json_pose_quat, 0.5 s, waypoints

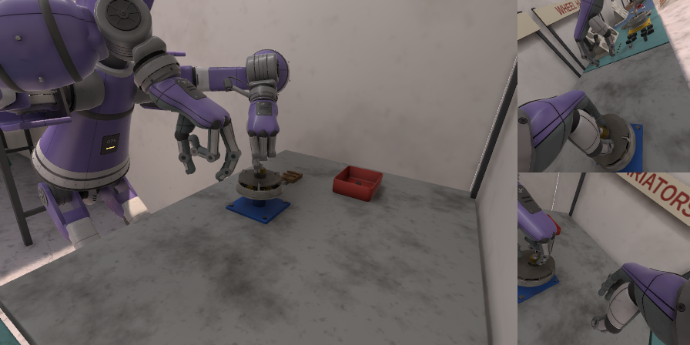R 562 -135 160, 0 0 -100, 94 34 0, 38, tips 15 20 124, 24 73 126, 6 73 126, -10 41 66. L 527 57 103, 0 0 -100, -62 79 0, 16, tips 15 -27 124, 14 -72 127, 6 -44 74, -10 -41 66. Base. Camera 863 -443 327, -51 78 -37, 83 56 4
{"right": {"position": [0.562, -0.135, 0.160], "rotation": [0.001, -0.575, -0.818, -0.001], "gripper": 0.038, "thumb": [0.015, 0.020, 0.124], "index": [0.024, 0.073, 0.126], "middle": [0.006, 0.073, 0.126], "ring": [-0.010, 0.041, 0.066]}, "left": {"position": [0.527, 0.057, 0.103], "rotation": [0.000, -0.327, 0.945, 0.000], "gripper": 0.016, "thumb": [0.015, -0.027, 0.124], "index": [0.014, -0.072, 0.127], "middle": [0.006, -0.044, 0.074], "ring": [-0.010, -0.041, 0.066]}, "base": [0.000, 0.000, 0.000]}

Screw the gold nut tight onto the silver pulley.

{"right": {"position": [0.561, -0.135, 0.160], "rotation": [0.003, -0.575, -0.818, 0.000], "gripper": 0.039, "thumb": [0.015, 0.020, 0.125], "middle": [0.006, 0.074, 0.126]}, "left": {"position": [0.554, 0.061, 0.103], "rotation": [0.000, -0.325, 0.946, 0.000], "gripper": 0.013, "thumb": [0.015, -0.027, 0.125], "index": [0.015, -0.067, 0.125]}}
